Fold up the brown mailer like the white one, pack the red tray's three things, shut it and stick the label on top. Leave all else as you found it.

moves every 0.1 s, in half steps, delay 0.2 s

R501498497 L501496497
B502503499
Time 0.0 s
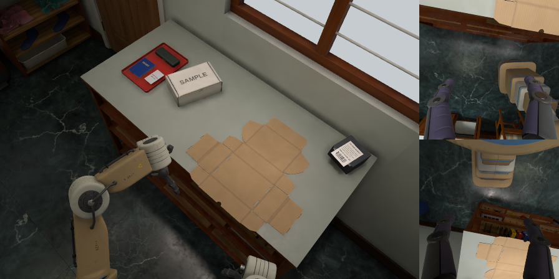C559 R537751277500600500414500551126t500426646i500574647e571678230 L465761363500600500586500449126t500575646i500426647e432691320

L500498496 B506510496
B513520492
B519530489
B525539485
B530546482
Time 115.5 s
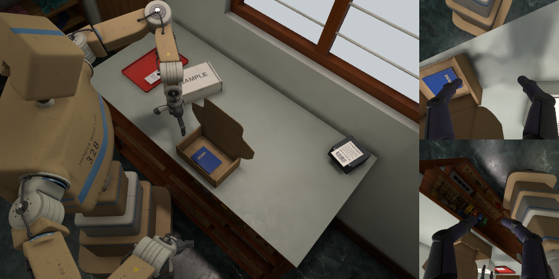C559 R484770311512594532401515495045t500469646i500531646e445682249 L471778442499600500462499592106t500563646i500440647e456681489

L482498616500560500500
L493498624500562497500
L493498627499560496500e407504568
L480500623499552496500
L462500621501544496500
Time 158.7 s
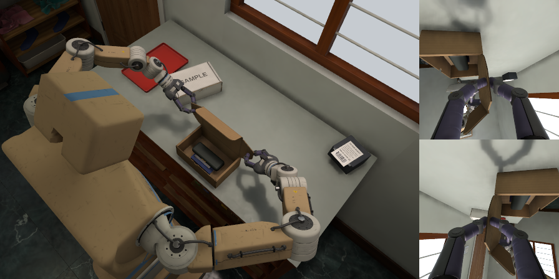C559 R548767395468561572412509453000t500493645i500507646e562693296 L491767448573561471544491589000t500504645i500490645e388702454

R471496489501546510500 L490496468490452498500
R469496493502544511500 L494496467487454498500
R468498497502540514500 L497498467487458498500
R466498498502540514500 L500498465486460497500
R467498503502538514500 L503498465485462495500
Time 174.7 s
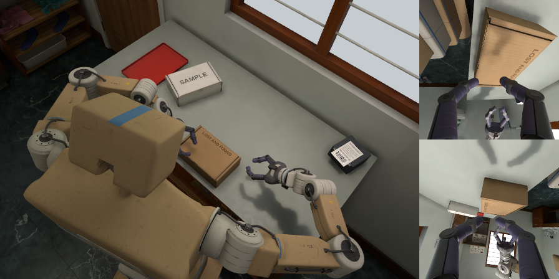C559 R551769387438557554441512420022t500481646i500519647e596715295 L491771404551585486540491591038t500528646i500473646e402705421

hold
hold
hold
R501498497 E499500
E487500
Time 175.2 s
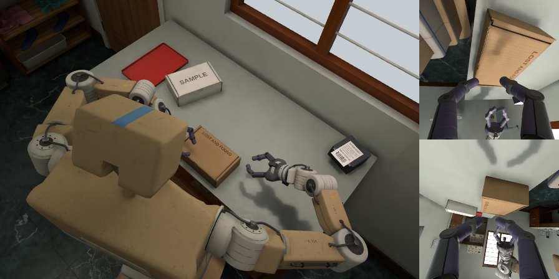C559 R551769388438557554442512419022t500481646i500519647e598715295 L491771404551585487539491592038t500528646i500473646e402705420

E463500
E436500
E421500
E428500
hold
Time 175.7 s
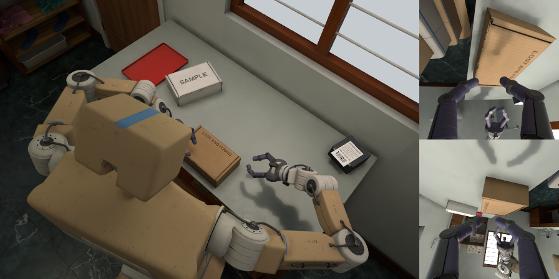C559 R551769388438557554442512420022t500481646i500519647e598715295 L491771404551585487539491592038t500528646i500473646e402705420

hold
hold
hold
hold
hold
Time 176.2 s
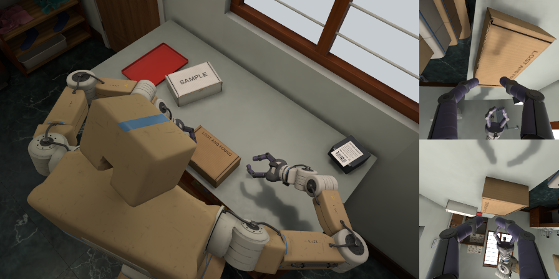C559 R551769388438557554442512420022t500481646i500519647e598715295 L491771404551585487539491592038t500528646i500473646e402705420

hold
R558488491500518475500
R620480486501534452500
R646476483501542441500
R642480487501544441500
R632484497499544439500
R624488504501546438500
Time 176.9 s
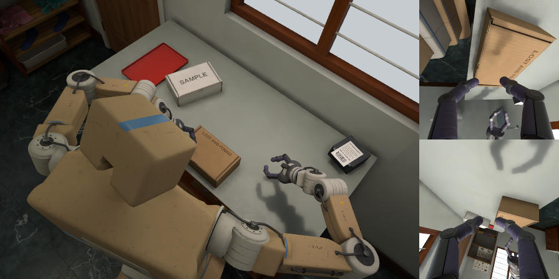C559 R575766385472571564432533434022t500481646i500519647e600705285 L491771404551585487539491592038t500528646i500473646e402705420

R617490511502546436500
R610494512501546438500
R603496519499546436500
R592500525501544438500
R583504531501540443500e485540568
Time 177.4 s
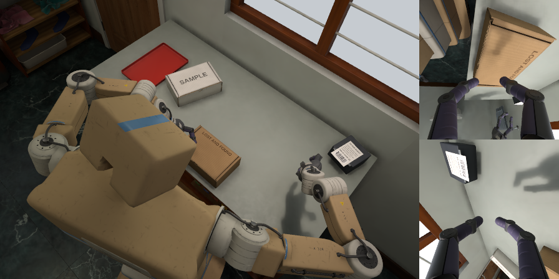C559 R608764387536569563439569461022t500481646i500519647e600709291 L491771404551585487539491592038t500528646i500473646e402705420

R576516532499536453500e485524576
R572550539499522470500
R565578540500508486500
R541558527
R513520510
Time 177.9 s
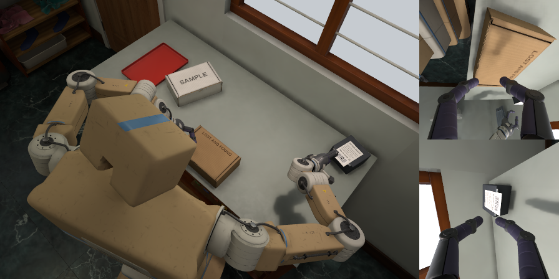C559 R630772396574548547459588474022t500481646i500519647e595716308 L491771404551585487539491592038t500528646i500473646e402705420

R499500501501500499500
hold
hold
R497496500 L497498500
hold
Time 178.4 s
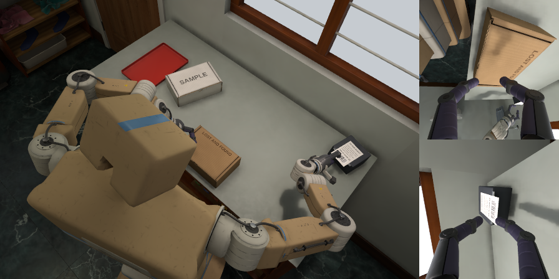C559 R634777398575547547461588475022t500481646i500519647e594717310 L491771404551585487539491592038t500528646i500473646e402705420

R501506501
R507526507
R513536513
R518532516500498500500
R522522514
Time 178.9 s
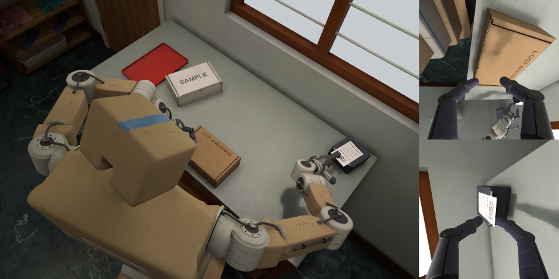C559 R636782400575547547461588475022t500481646i500519647e592720313 L491771404551585487539491592038t500528646i500473646e402705420

R523514512
R518510513
R514506511
R508504506
hold
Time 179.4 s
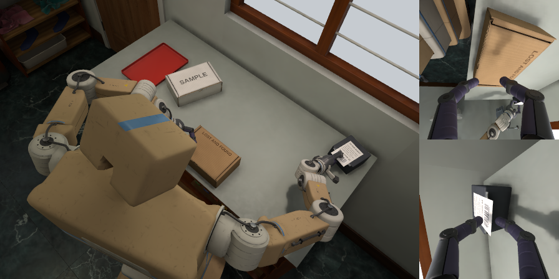C559 R642787404574547548461588475022t500481646i500519647e589722319 L491771404551585487539491592038t500528646i500473646e402705420

R500496497
hold
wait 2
Rt500504500i500494499 Lt500496500i500505500
hold
Rt500504500i500495500 Lt500496500
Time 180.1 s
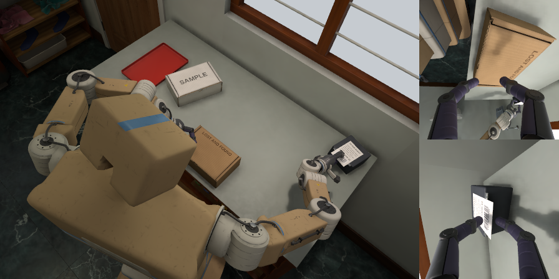C559 R643787404574547548461588475021t500481646i500519647e589723319 L491771404551585487539491592038t500528646i500473646e402705420

Rt500504500i500495500 Li500503500
Rt500504500i500496500 Lt500496499i500506498
Rt500504500i500495500 Lt500499500i500502500
Rt500504500i500495500 Lt500496499i500505499
Rt500504500i500495500 Lt500499500i500501500
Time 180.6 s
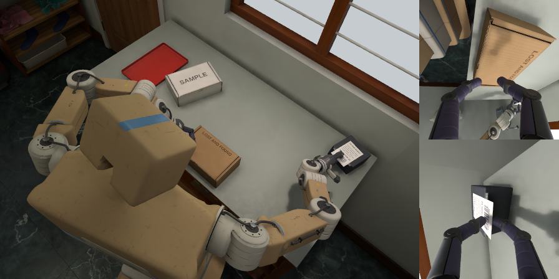C559 R643787404574547548461588475006t500488646i500511646e589723319 L491771404551585487539491592024t500522645i500481646e402705420

Rt500504500i500495500 Lt500501501i500498501
Rt500501500i500499500
Rt500503498i500494497 Li500497501
Ri500493496
Rt500505498i500492497
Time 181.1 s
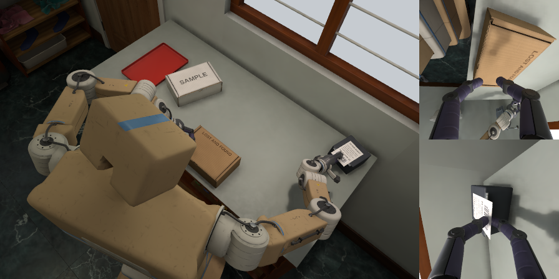C559 R643787404574547548461588475000t500491646i500507647e589723319 L491771404551585487539491592025t500522646i500480646e402705420

R496496499i500494498
hold
hold
hold
hold
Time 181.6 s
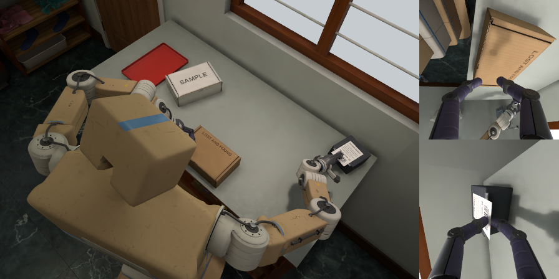C559 R643787404574547548461588475000t500492646i500506647e589723319 L491771404551585487539491592026t500522646i500479647e402705420

hold
hold
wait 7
R496490499
R496484499
R496474499
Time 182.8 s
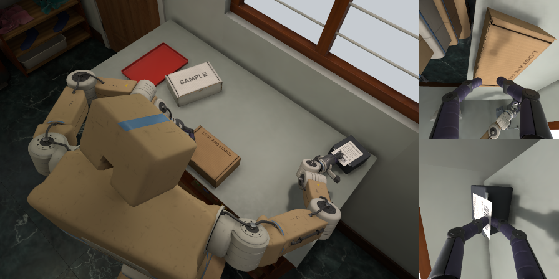C559 R643787404574547548461588475000t500492646i500506647e589723319 L491771404551585487539491592026t500522646i500479647e402705420

R494464497
R487452493i500493497
R482440490499498501500
R469430491491482511500
R452424494483462520500
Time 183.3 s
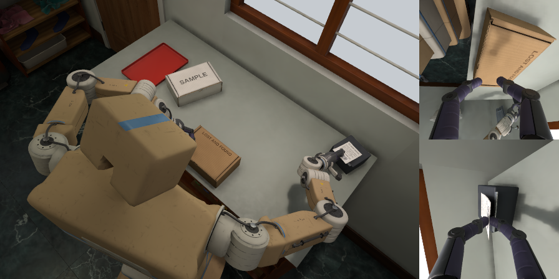C559 R641778403574547548460588474000t500492646i500506647e593718315 L491771404551585487539491592026t500522646i500479647e402705420

R429430496479450524500
R408442500476444524500
R395468505484444515500
R388486509493444507500 L497498503500502500500
R382498511497444503500 L505502520496512499500
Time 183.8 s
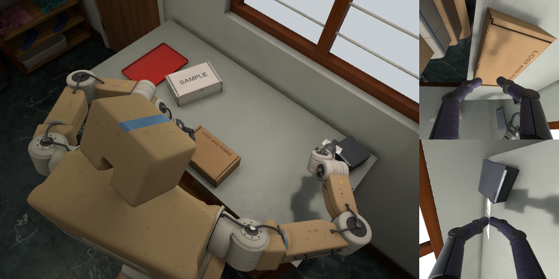C559 R621764404542566563464575445000t500492646i500506647e599707304 L491771404551585487539491592026t500522646i500479647e402705420

R377498514499444501500 L515506538489524497500
R374500514499444501500 L519508551487532496500
R375500513499446501500 L519508551487534496500
R377498509501450501500e497502517 L519508551487532496500
R380498506501452501500 L516506548489528494500
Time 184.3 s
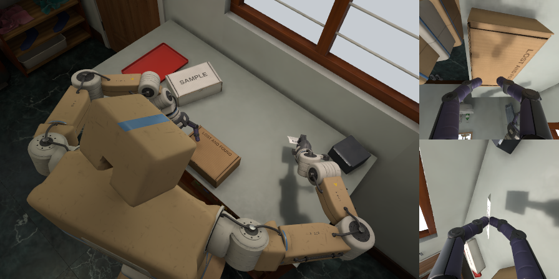C559 R590764408507567574494574433000t500492646i500506647e599707302 L495773413548582469557498582026t500522646i500479647e409703420

R381496504501454501500 L511500531494518494500
R378498502500454500500
R377496500500454500500
R376496499500454500500
R381498496504458504500 L496498499
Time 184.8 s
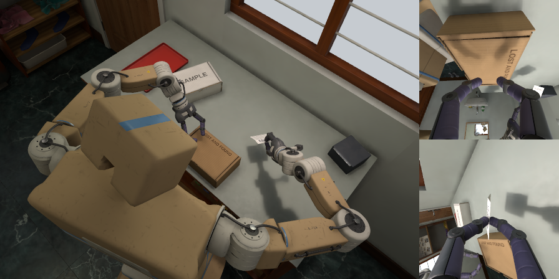C559 R559764409477567571521574437000t500492646i500506647e598708309 L497774420545579458568500573026t500522646i500479647e422700418

R380500494507460507500
R380500492511462509500
R381498490513464510500
R379498487513464510500e476526538
R387498488511466509500
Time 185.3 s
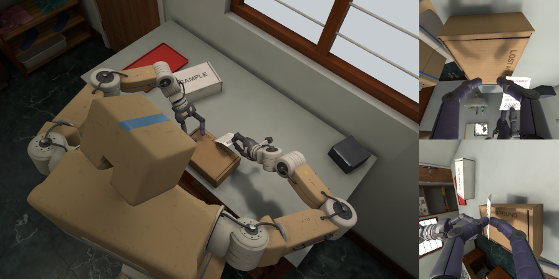C559 R528765407450560563537580452000t500492646i500506647e593714317 L497774420545579458568500573026t500522646i500479647e422700418

R427498491508478506500
R473498495
hold
hold
hold
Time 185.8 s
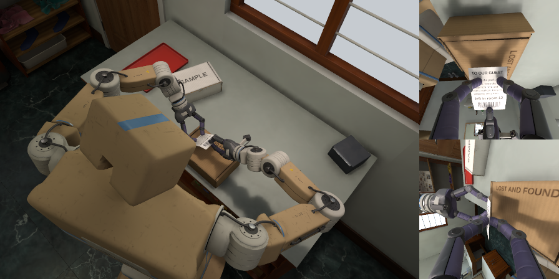C559 R512765406438554557540584463000t500492646i500506647e590718322 L497774420545579458568500573026t500522646i500479647e422700418

hold
R499498499
L496498496
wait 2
R499498499
hold
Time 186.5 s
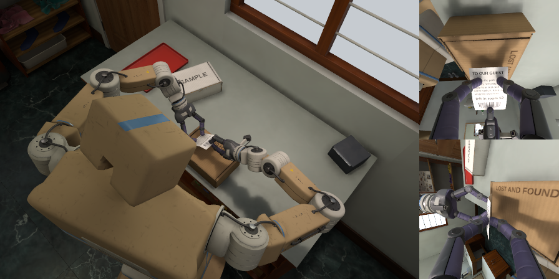C559 R512765406438554557540584463000t500492646i500506647e590718322 L497774420545579458568500573026t500522646i500479647e421701418

R499508499
R499524499500498500500 L496496496
R500536497
R504538493
R509534489 L503508492
R511532486 L516526479
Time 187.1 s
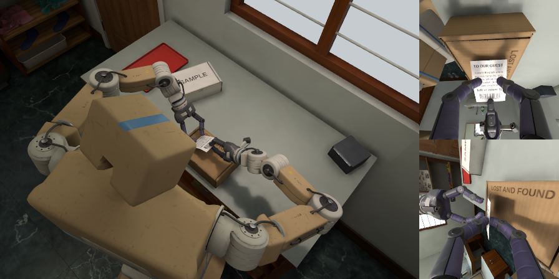C559 R513771405438554556540584463000t500492646i500506647e589721321 L497774420545579458568500573026t500522646i500479647e421701418

R511528486 L520536475500498500500
R511526486 L514534480
R507518490 L507528490
L500522494
L497516497
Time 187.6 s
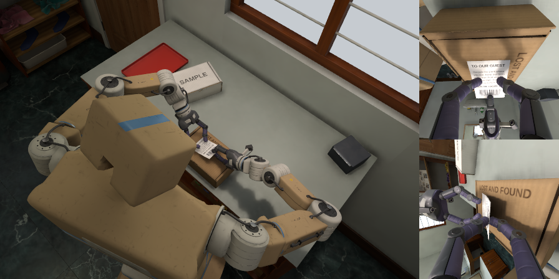C559 R516779402438554556540584463000t500492646i500506647e589724318 L501782416545579459567500574026t500522646i500479647e425706416

L496512499
L497508497
hold
hold
R499498499 L494504497
